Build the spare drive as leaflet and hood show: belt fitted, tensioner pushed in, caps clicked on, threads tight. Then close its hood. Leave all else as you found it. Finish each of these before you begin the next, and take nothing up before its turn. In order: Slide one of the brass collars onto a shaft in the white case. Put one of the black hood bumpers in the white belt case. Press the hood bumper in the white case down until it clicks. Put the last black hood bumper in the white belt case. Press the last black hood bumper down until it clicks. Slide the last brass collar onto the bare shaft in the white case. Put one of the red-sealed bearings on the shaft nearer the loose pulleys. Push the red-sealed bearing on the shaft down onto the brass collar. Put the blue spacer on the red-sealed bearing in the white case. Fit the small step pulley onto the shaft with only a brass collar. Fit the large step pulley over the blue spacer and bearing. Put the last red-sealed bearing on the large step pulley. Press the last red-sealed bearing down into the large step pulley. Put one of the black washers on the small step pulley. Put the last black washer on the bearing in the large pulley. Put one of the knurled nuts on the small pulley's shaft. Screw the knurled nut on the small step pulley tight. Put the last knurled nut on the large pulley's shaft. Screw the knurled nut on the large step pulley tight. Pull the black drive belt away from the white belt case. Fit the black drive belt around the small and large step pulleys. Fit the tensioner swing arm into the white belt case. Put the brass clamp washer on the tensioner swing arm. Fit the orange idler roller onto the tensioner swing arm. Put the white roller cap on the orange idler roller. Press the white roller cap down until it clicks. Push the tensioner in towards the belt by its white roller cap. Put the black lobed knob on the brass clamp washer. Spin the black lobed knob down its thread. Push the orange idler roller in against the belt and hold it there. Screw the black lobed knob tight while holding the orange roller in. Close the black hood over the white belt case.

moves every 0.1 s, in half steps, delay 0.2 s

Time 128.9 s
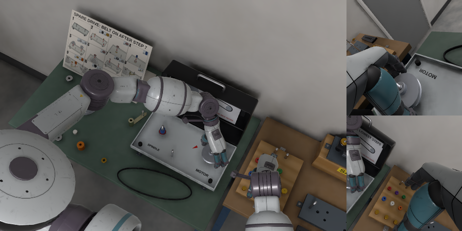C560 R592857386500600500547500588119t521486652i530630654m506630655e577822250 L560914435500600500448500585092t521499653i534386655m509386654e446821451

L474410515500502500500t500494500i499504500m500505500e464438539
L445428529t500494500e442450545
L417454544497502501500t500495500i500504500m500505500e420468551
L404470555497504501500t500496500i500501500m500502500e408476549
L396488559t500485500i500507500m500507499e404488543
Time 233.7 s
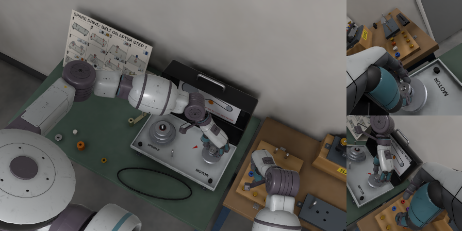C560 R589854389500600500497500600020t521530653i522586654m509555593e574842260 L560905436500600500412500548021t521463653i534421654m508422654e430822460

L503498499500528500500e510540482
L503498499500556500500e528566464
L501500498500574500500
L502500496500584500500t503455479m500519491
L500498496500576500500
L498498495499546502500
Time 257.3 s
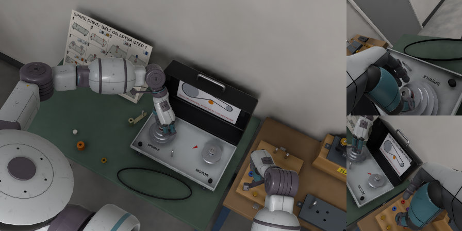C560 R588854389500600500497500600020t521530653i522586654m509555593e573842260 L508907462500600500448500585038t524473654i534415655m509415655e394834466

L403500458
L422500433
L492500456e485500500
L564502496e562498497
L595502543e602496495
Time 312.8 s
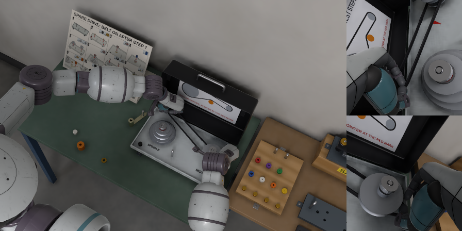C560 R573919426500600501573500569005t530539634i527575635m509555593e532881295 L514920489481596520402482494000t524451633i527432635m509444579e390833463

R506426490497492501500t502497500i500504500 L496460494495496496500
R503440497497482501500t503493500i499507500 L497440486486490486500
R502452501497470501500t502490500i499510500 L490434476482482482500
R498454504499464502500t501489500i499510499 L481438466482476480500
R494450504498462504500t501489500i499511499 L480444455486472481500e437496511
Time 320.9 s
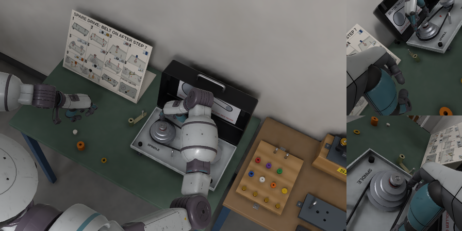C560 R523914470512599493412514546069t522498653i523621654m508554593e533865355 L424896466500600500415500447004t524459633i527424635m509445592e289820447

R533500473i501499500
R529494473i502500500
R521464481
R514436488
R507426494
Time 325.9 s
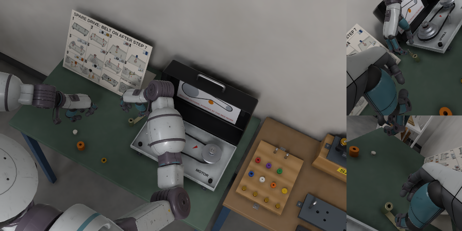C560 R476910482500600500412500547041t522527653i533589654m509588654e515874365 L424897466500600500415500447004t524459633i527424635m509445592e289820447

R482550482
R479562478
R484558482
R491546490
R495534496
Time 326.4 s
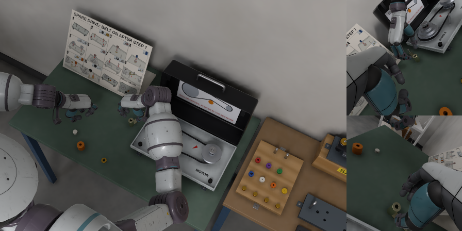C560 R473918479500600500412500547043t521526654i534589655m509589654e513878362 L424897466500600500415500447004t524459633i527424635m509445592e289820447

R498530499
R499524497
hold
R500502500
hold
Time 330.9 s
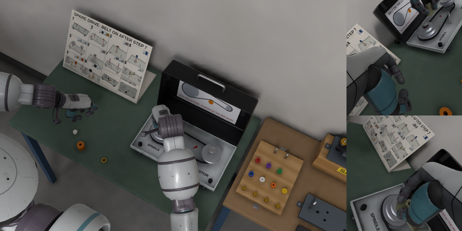C560 R506893451499600501488499599012t521540653i534569654m509576655e528883325 L424897466500600500415500447004t524459633i527424635m509445592e289820447

R548538446498536499500e482520434
R537536459498530499500
R518524477498518499500
R506510492
hold
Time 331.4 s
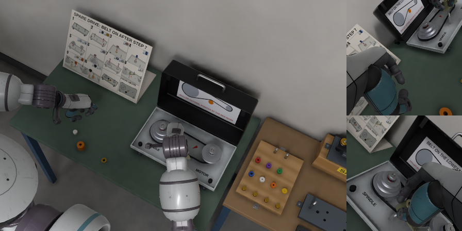C560 R518901438499600500519500598012t521540653i534569654m509576655e526887307 L424896466500600500415500447004t524459633i527424635m509445592e289820447

Rt502520493i498492497m499486493
hold
R498502499498500495500
R496506500496500490500
R496512500492500488500
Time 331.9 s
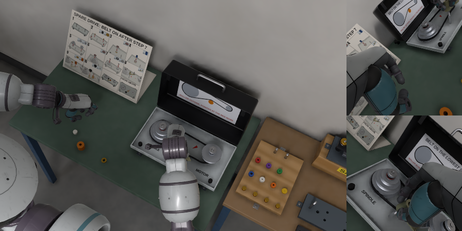C560 R518902437500600500521500598012t522539653i534569654m509575655e525888305 L424897466500600500415500447004t524459633i527424635m509445592e289820447

R497518501494500489500
R497522501
R498526499499500497500
R501526498
R498528499
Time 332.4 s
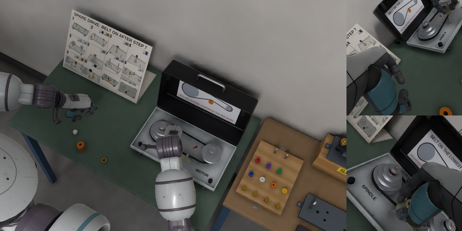C560 R518906437507600496521503598012t522539653i534569654m509575655e524888307 L424897466500600500415500447004t524459633i527424635m509445592e289820447

R498520499
R500510500
hold
hold
Ri498493498
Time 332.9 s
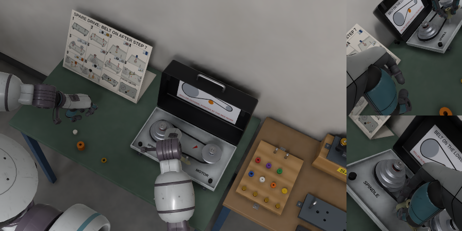C560 R518911437507600495521503598012t522539653i534569654m509575655e523889305 L424896466500600500415500447004t524459633i527424635m509445592e289820447

R500502500
R500520500
R500540500
R501546498
R500538500t501516496i499495498m499490496
R502520501t500505499i500498500m500497499
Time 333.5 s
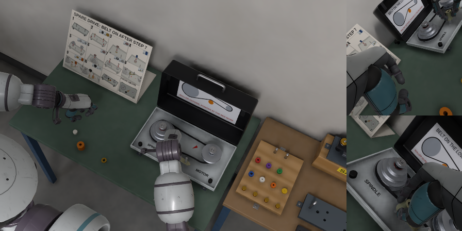C560 R518915437507600495521503598013t522539653i533569654m509575655e522890304 L424897466500600500415500447004t524459633i527424635m509445592e289820447

Rt499500500i500501500m500501500
Rt500500499
R501500498t500500499m500501500
Rt500500499i500501500m500501500
Rt500498500i500503500m500503500
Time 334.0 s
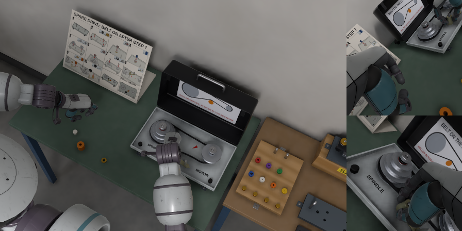C560 R518920437508600496521503598016t522537653i534570655m509576655e521891303 L424896466500600500415500447004t524459633i527424635m509445592e289820447

Rt499493500i500509499m500507499
Rt499491500i500516499m500511499
Rt499494501i500512500m500507500
Rt500499501i500506501m500503501
Ri500500501
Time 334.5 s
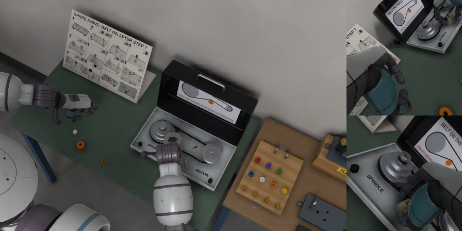C560 R518920437508600496521503598034t521530653i534583654m509585654e521891303 L424897466500600500415500447004t524459633i527424635m509445592e289820447

Rt500502500i500499500m500499500
hold
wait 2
R499464502 L512492481501510498500t500501500i500499500
R502428501 L526488459502520496500t500505500i499496500
R513398495499504502500 L539504438502528496500t500508500i499492500
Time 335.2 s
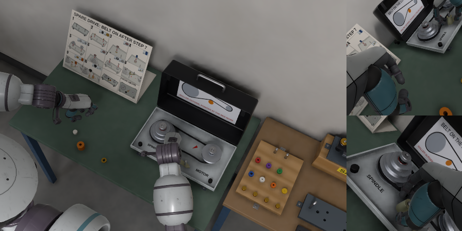C560 R518920437508600495521503598034t521530654i534585654m509585654e521891303 L424896466500600500415500448005t524459633i527424635m509445592e289820447

R527400481498510506500 L545532428502532496500t500509500i499492500e531522515
R546404472498512506500 L548550425499534497500e540530519
R561412462498512506500 L548554431498534499500e545534521
R573424454498512506500 L548564437499534502500e554538522
R577430450498510506500 L546568446499534502500
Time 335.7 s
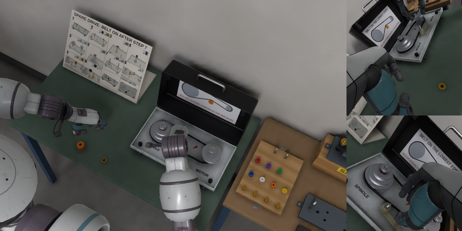C560 R524896433505600495527504596034t521530653i534585655m509585654e527886306 L434902450502600501404502472019t524469633i525415635m509445592e295824450

R580432449498508504500 L538562461501528503500
R579438446498506504500 L524556473499522502500
R581438445 L512534488499514502500
R580440442499500502500
R581444440501498503500 L500500500
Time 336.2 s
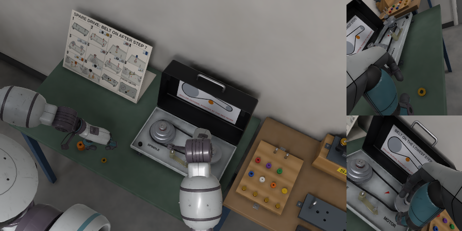C560 R543879420500600494533506594034t521530653i534585655m509585654e537877298 L443918439500600500400500496019t524469633i525415635m509445592e307833454

R580448438501496503500
R580450433502494501500
R578452431502492501500e518464440
R577458428502490501500e510470439
R574460425504488502500e505472441
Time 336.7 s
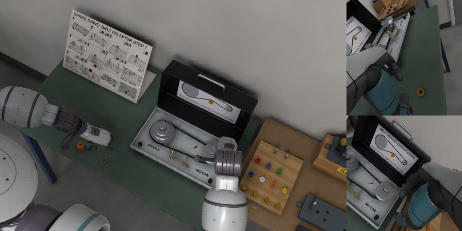C560 R563865404499600495530505595034t521530653i534585655m509585654e545865284 L444918439500600500400500497019t524469633i525415635m509445592e309833455

R574462420504486500500e501474440
R572468420504484500500e496480446
R563478426503486499500e496486457
R550482441503488499500e495492470
R529496467
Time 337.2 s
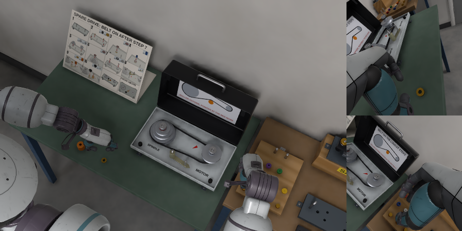C560 R582856384500600500518501598034t521530653i534585655m509585654e546859269 L444918439500600500400500497019t524469633i525415635m509445592e309833455

R511496489
hold
hold
hold
L502522490
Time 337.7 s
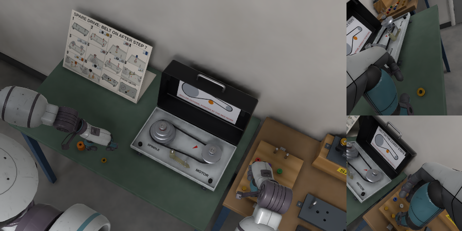C560 R587854378500600500514500599034t521530653i534585655m509585654e545858265 L444918439500600500400500497019t524469633i525415635m509445592e309833455

L505546478
L505564472
L508564475e515538489
L505554483e513528490
L504540491e508520492
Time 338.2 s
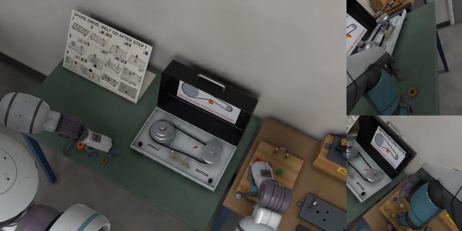C560 R587854378500600500514500599034t521530653i534585655m509585654e545858265 L444926436500600500400500497019t524469633i525415635m509445592e310839453

L500532496e505516493
L498528499
L499518502
hold
Li499499501
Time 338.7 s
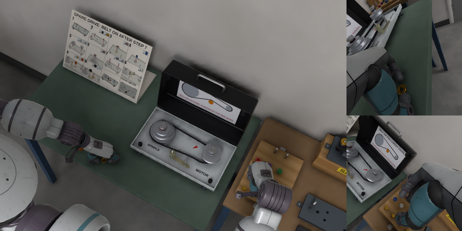C560 R587854378500600500514500599034t521530653i534585655m509585654e545858265 L445936433500600500400500497019t524470633i526415634m509445592e313844452

Li499498502
hold
L497506501
L497504501t500500501
L497502501t500497501i500502502
Lt500495500i500504501
hold
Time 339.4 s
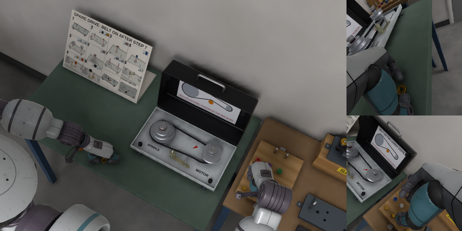C560 R587854378500600500514500599034t521530653i534585655m509585654e545858265 L445936433500600500400500497019t524469633i525415634m509445592e313844451

Li500505500
Lt500498500i500504501
Li500504501
Lt500498500i500504501
Lt500497500i500504501
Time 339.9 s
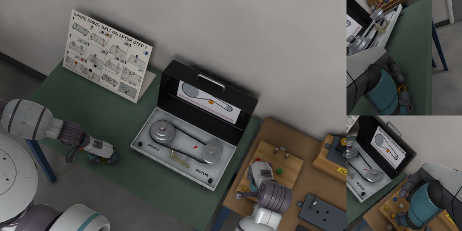C560 R587854378500600500514500599034t521530653i534585655m509585654e545858265 L445936433500600500400500497010t524464633i526421635m509445592e313844451

Lt500497500i501504501
Lt500500499i500501499
Lt500498498i500503498m500500498
Lt501495497i501505497m500501496
hold
Lt501494498i501506499m500500496
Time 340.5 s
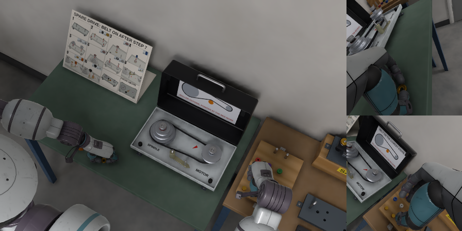C560 R587854378500600500514500599034t521530653i534585655m509585654e545858265 L445936433500600500400500497008t524463633i527424635m509445592e313844451

Lm500500496
Lm500500496
Lm500500496
L498502499
L498494499m500500496
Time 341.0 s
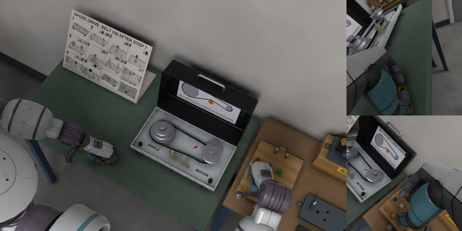C560 R587854378500600500514500599034t521530653i534585655m509585654e545858265 L445936433500600500400500497007t524463633i527425635m509446586e313844451

L500486500
L501474503t500493498i501507497m500499497
L507466503
L532452502
L562442502
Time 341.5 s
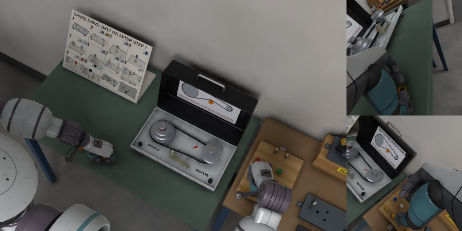C560 R587854378500600500514500599034t521530653i534585655m509585654e545858265 L445933433500600500400500497007t525462633i527425636m509446580e312843452

L589442504500502500500
L606454505e598502536
L614462506e607504534
L615466509e610504528
L615466509e610504522
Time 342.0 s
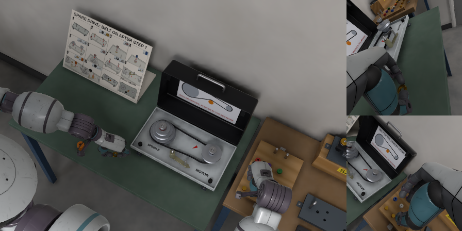C560 R587854378500600500514500599034t521530653i534585655m509585654e545858265 L461921434500600500400500498007t524462633i526425636m509445579e326842458

L614468508e610502517
L614470508e610500511
L615472509e610498507
L618476508e612498501
L615482504e611498494
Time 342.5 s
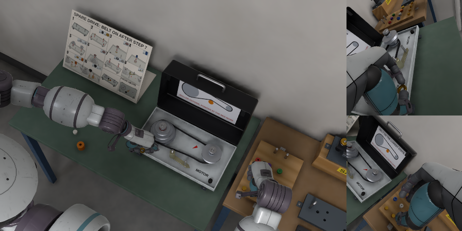C560 R587854378500600500514500599034t521530653i534585655m509585654e545858265 L490912436499600500400499498007t524462633i526425636m509445579e354842463

L602492503501498498500e598500489
L582500501
L545506501
L517502501
hold
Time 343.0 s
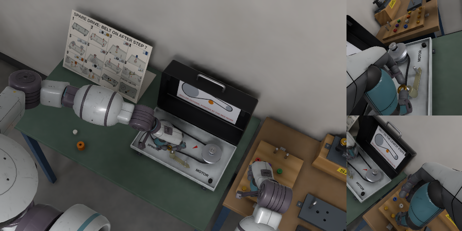C560 R587854378500600500514500599034t521530653i534585655m509585654e545858265 L516908437499600500400499498007t524462633i526425636m509445579e380841461

hold
L497502501
hold
L500502500
L500504500
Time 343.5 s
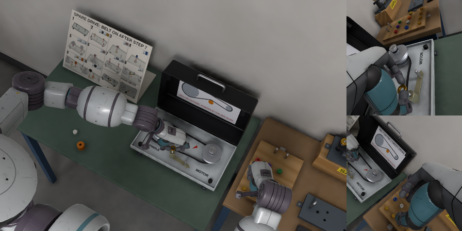C560 R587854378500600500514500599034t521530653i534585655m509585654e545858265 L519909437500600500400500497007t524462633i526425636m509445579e382842461

hold
hold
hold
L498518499
L498536499
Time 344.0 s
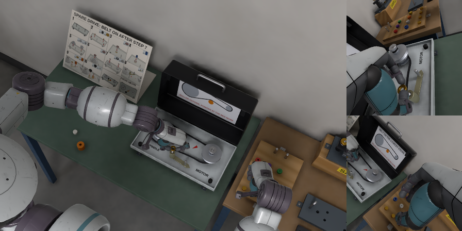C560 R587854378500600500514500599034t521530653i534585655m509585654e545858265 L519909437500600500400500497007t524462633i526425636m509445579e382842461

L498544499t501494498i502508495m500499499
L500534500t500496499i501506497
L500520500t500499500i500502499m500501500
Lt499500500i500499500m500501501
Lt500501499i500499500
